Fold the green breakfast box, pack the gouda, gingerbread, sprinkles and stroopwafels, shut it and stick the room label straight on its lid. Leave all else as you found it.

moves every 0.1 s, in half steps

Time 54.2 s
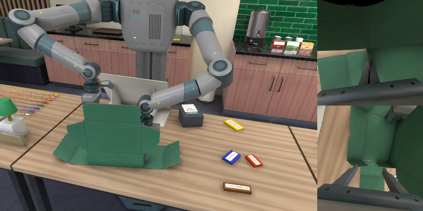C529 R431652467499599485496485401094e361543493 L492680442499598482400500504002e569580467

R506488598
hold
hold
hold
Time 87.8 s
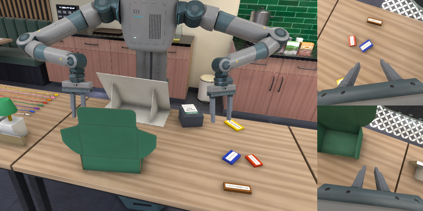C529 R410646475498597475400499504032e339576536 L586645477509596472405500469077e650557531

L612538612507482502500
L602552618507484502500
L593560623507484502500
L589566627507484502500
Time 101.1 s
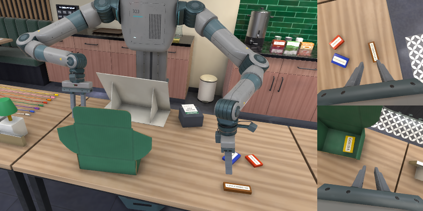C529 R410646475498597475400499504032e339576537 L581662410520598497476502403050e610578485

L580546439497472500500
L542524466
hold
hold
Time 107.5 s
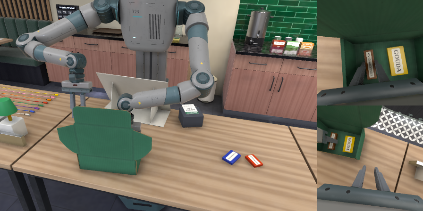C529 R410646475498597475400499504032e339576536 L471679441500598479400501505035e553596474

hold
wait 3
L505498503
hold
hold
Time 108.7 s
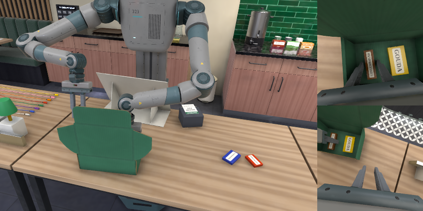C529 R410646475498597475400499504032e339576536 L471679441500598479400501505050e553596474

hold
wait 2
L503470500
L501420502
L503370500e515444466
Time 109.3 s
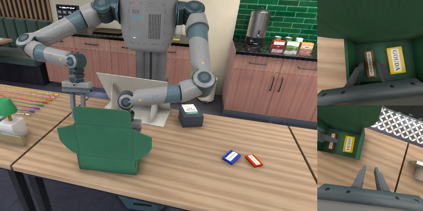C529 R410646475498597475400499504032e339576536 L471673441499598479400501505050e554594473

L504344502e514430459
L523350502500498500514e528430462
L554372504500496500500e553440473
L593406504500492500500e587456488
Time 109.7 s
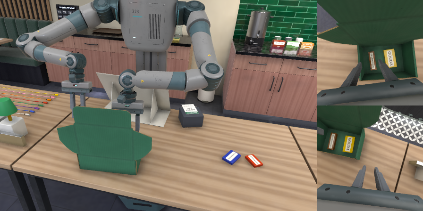C529 R410647475498597475400500504032e339576536 L475649441499598478400500504064e559584467

L630438504502490499500e617468504
L659466503502488499500e643476522
L676484504502488499500e656478537
L682494506502490499500e662478550
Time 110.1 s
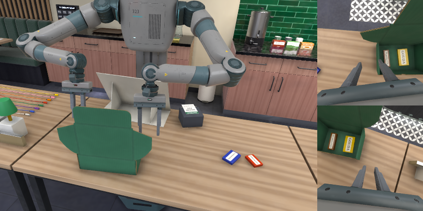C529 R410646475498597475400499504032e339576536 L500644442501598479400500498064e580579469

L680498506500490500500e657476560
L676498504500490500500e651472568
L671498505500488500500e642468576
L671498505502488499500e633462581
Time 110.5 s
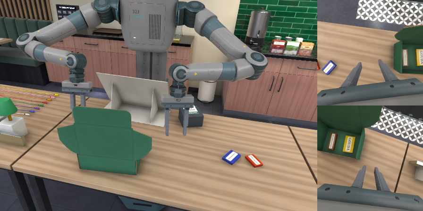C529 R410646475498597475400499504032e339576537 L529644442502598479400500492064e606575480

L672498507502488499500e624458586
L673498504502488499500e621452591
L673500504500490500500e612450596
L671498505500490500500
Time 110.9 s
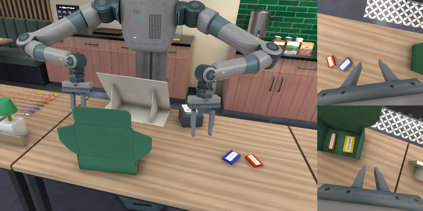C529 R410646475498597475400499504032e339576537 L557644443503598479401500486064e627567495

L671498505500490500500
L671498505499488498500
L673498504499488498500
L668504505499488498500
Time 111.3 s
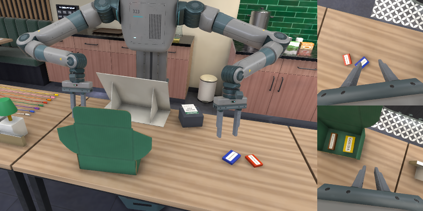C529 R410646475498597475400499504032e339576537 L585644443504598479402500480064e641559512

L666512505500488500500
L650534505500490500500
L633558504500490500500
L612590504499490498500e507506520
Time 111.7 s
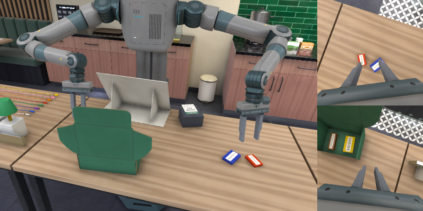C529 R410646475498597475400499504032e339576536 L609650444505598480403500474064e648553524

L595616503499488498500e494526500
L571610502499490498500e491530492
L542574503
hold
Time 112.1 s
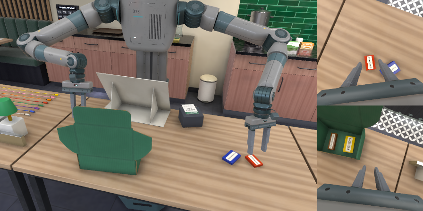C529 R410646475498597475400499504032e339576536 L621666444506598480405500469064e647557524

hold
hold
hold
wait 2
L497498503
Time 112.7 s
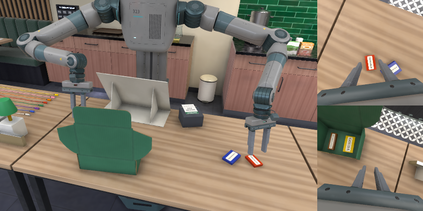C529 R410646475498597475400499504032e339576536 L621667444507598480405500469064e647557524

L496498501
hold
hold
L498496501
hold
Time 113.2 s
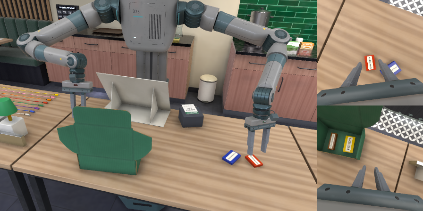C529 R410646475498597475400499504032e339576536 L620667444507598480405500469064e647557524

hold
L500512506500500500497
L501528507500498500496
L501550507
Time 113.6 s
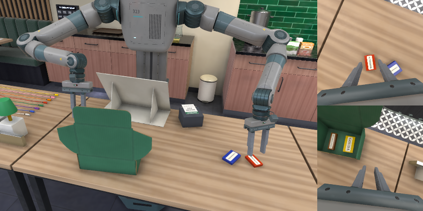C529 R410646475498597475400499504032e339576536 L621670444507598480405500469060e647558524

L498562504500500500497
L497560503500500500500
L498548501500500500497
L498528501
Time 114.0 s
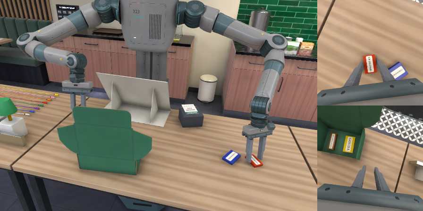C529 R410646475498597475400499504032e339576536 L621679444507598480405500468054e645563521

L500512503499500498497
hold
L500498503499500498497
L498496501500500500500
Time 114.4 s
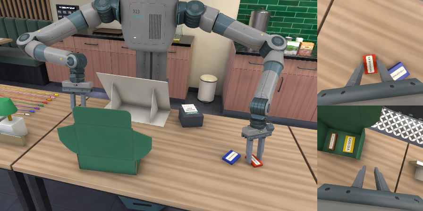C529 R410646475498597475400499504032e339576536 L621680445507598480405501469048e644564521

L498498501500500500497
hold
L498472501
L496424501
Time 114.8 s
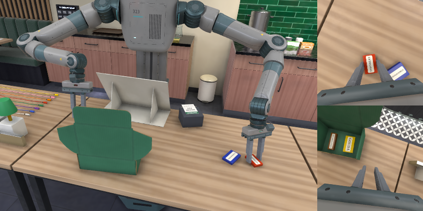C529 R410646475498597475400499504032e339576536 L621679444507598480405501469047e644564521

L477386501
L447378503500504500496
L408394503500506500509
L371414501501508502500e487494466
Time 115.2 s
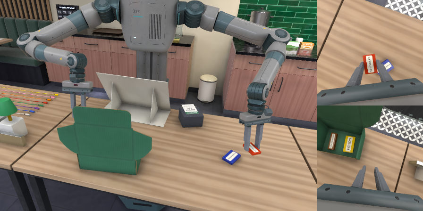C529 R410646475498597475400499504032e339576536 L611660444507598479404500470047e647557524

L348428499501510502500e473508444
L336436499500510500500
L331440500500512500500
L330442502500512500500
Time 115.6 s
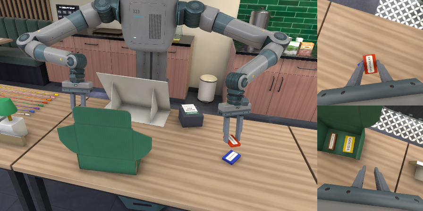C529 R410646475498597475400499504032e339576536 L585650444506598479403500476047e643559515

L330450502500512500500
L328462500500510500500
L326474500500510500500e406544394
L323484500500510500500
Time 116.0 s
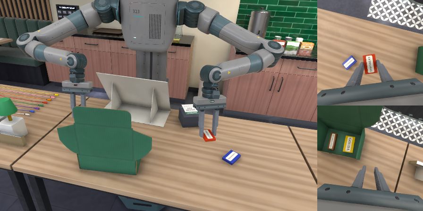C529 R410646475498597475400499504032e339576536 L557644444505598479402501482047e631566499

L323492500500512500500
L323496503501512502500
L323498503501510502500e361544409
L323498503500510503500e353538416
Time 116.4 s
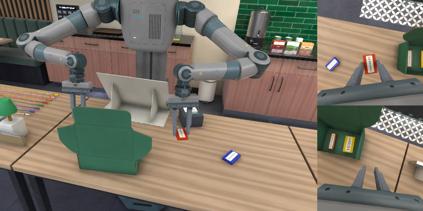C529 R410646475498597475400499504032e339576536 L528644443503598480401501488047e610574483

L323498500498510501500e345532422
L323498500498512501500e340528432
L323500500498512501500e336522441
L324504501498512501500e333520454
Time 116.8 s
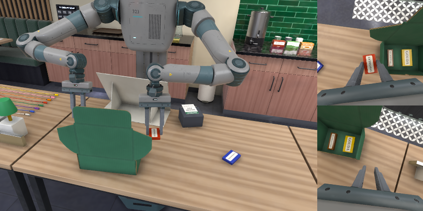C529 R410646475498597475400499504032e339576536 L499644443502598479400501494047e585579471

L324504501498510501500e331516464
L324506501498510501500e329512473
L324506501498510501500e330506483
L324508501498512501500e329502495
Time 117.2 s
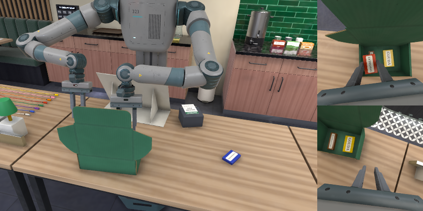C529 R410647475498597475400499504032e339576536 L469645443501598479400501500047e557581465

L335514502498510501500e341500505
L357524502498510501500
L395548501
L442580500
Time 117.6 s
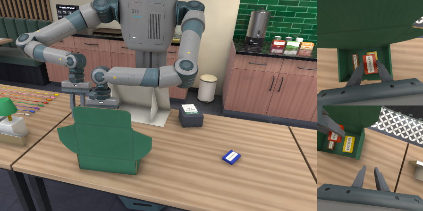C529 R410647475498597475400499504032e339576536 L446651443500598479400501504047e532581467

L477610501500502503500
L498632501e483558536
L504626502
L506598500
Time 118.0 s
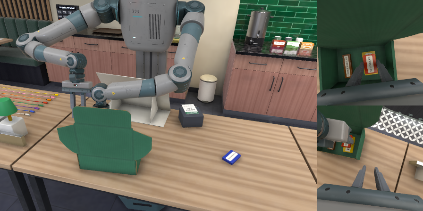C529 R410646475498597475400499504032e339576536 L445671442500598479400501505047e528590473

L504558502
L504528502
hold
hold
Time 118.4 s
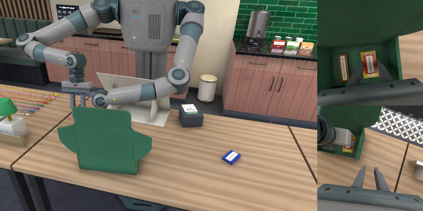C529 R410646475498597475400499504032e339576536 L445676443499598479400500505047e527593475

L504498502
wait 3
L504498502
L505496503
hold
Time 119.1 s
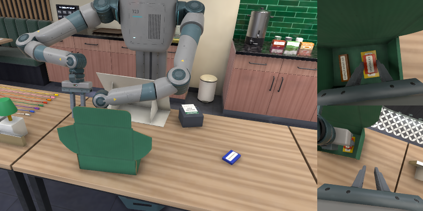C529 R410646475498597475400499504032e339576536 L445676443499598479400500505047e527593475

hold
L504498502
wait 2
L503498503500500500516
hold
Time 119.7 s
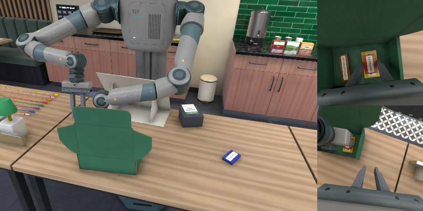C529 R410646475498597475400499504032e339576536 L446676443499598479400500505062e528593475

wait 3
L501498502
L501492502
L501450502
L501398502500500500510e511456470
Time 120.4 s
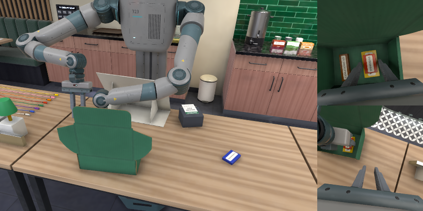C529 R410646475498597475400499504032e339576536 L445675443499598479400501505063e528593474

L507358502e519436457
L520348501
L559380504500508500500
L605418505500514500500
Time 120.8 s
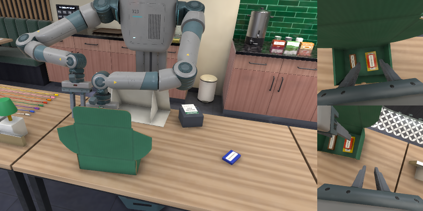C529 R410646475498597475400500504032e339576536 L448652443499598479400500506073e533583468

L647452508500520500500e650478478
L667468509500522500500e670478488
L675476510502524499500
L675482510502524499500
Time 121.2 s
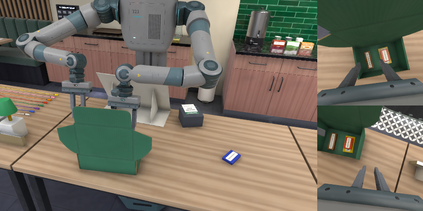C529 R410646475498597475400499504032e339576536 L472646444496598478402500518073e560580465

L675484510502524499500
L675488510502524499500e676468538
L676492511502524499500e674462551
L675496510502522499500e670458562
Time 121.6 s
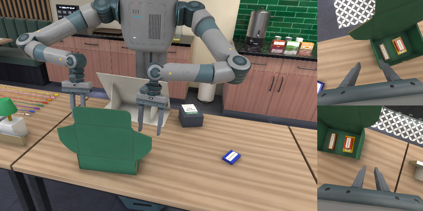C529 R410646475498597475400500504032e339576537 L500644445493598480405500531073e589575471

L675498510500522500500e662456574
L675500510500522500500
L674500511500524500500
L672504510502524499500
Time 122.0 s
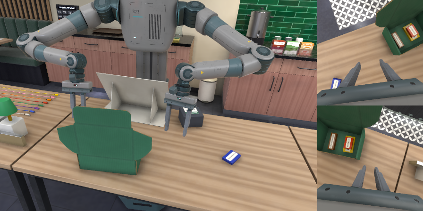C529 R410646475498597475400499504032e339576537 L529644446491598481410500543073e616568484

L669514509500524497500
L664528509502524499500
L661546509500524500500e589460600
L658560509500522500500
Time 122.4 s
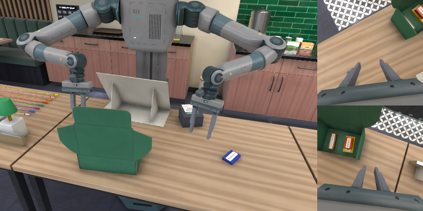C529 R410646475498597475400499504032e339576537 L556648447488598483417500555073e634561502

L655568508499522498500
L655574508499522498500
L654576510499524498500
L650574508499524498500
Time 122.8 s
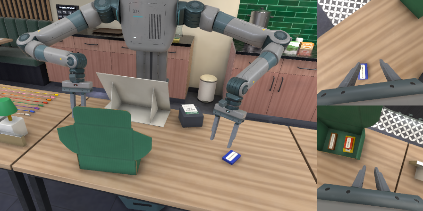C529 R410646475498597475400499504032e339576536 L581660449486598484425500566073e643557515

L612552507
L564528503
L521508503500504500500
hold
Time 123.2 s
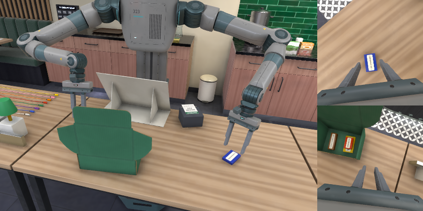C529 R410646475498597475400499504032e339576536 L595667449485598485430500571073e646556520

hold
hold
L500498503
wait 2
L497500503
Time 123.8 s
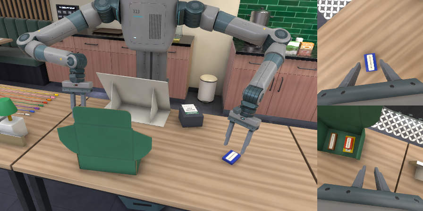C529 R410646475498597475400499504032e339576536 L595667449485598485430500571073e646556520

hold
hold
L497498503
hold
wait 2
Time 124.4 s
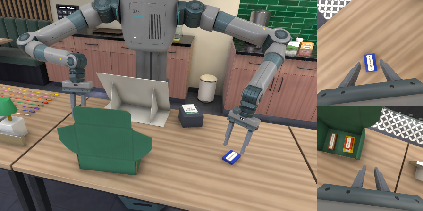C529 R410646475498597475400499504032e339576536 L595667449485598485430500571073e646556520

L501512504500500500497
L502528506500500500496
L502550506
L501562504499500498497
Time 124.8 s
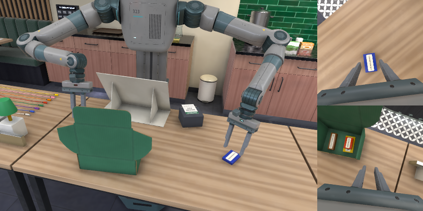C529 R410646475498597475400499504032e339576536 L595671450485598485430500571069e645558519

L500560503e483528480
L498548501499500498497e486522483
L500528500e490510485
L498512501498500501497e495508494
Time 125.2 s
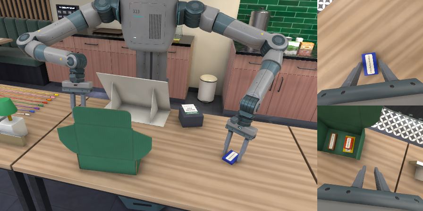C529 R410646475498597475400499504032e339576536 L595679450485598485430501571063e643562517

Le499502498
L500498503500500500497
L500498503
L498498501500500500497
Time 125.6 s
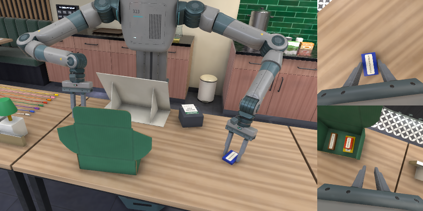C529 R410646475498597475400499504032e339576536 L595680450485598485430500571057e643562517

hold
L500498503500500500497
L500472503
L497426503
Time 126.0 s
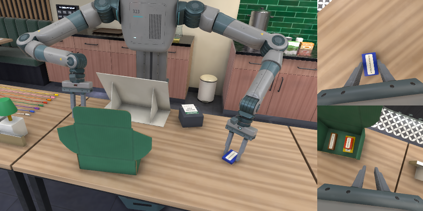C529 R410646475498597475400499504032e339576536 L595679450485598485430500571053e643562517

L482388500500496500496
L453374498500492500509
L418384497500486500500
L384400494500480500500
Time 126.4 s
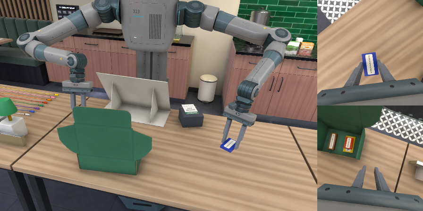C529 R410646475498597475400499504032e339576536 L588660449486598484426501568053e646555519

L362414493500474500500e469506440
L347422492500472500500e453514419
L342432491500472500500
L340444493500472500500
